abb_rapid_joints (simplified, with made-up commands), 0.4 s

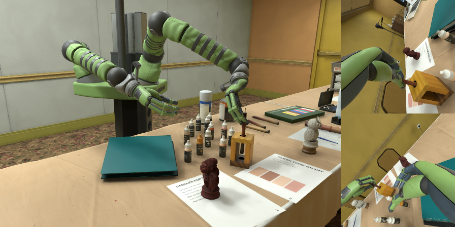R joints -24 92 42 45 -27 11 48, 628 498 190, -34 87 -36, 93 27 -23, 48, tips 15 9 146, 23 72 144, 6 73 144. L joints 8 62 -77 86 -53 -72 27, 642 745 158, 45 40 -80, -86 44 -27, 7, tips 15 -32 147, 23 -53 144, 6 -55 143. Torso joints 427. Camera 1540 720 424, -93 -24 -27, -25 97 0
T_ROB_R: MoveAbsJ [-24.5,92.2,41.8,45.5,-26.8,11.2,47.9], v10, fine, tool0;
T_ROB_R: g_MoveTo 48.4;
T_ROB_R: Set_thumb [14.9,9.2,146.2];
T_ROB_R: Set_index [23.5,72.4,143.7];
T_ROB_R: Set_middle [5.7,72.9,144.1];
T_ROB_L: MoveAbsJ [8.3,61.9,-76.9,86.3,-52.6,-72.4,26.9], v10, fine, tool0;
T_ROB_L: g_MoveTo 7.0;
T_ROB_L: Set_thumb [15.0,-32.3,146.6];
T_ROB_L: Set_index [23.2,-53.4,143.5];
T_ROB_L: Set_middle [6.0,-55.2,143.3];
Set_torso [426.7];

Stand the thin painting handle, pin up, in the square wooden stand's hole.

T_ROB_R: g_MoveTo 48.0;
T_ROB_R: Set_thumb [15.0,9.2,145.6];
T_ROB_R: Set_index [23.5,72.5,143.7];
T_ROB_R: Set_middle [5.8,72.9,144.1];
T_ROB_L: MoveAbsJ [9.6,63.4,-75.4,85.9,-51.0,-72.3,25.3], v60, fine, tool0;
T_ROB_L: g_MoveTo 0.0;
T_ROB_L: Set_thumb [16.5,-39.6,146.1];
T_ROB_L: Set_index [22.2,-48.3,141.8];
T_ROB_L: Set_middle [5.9,-52.1,142.3];
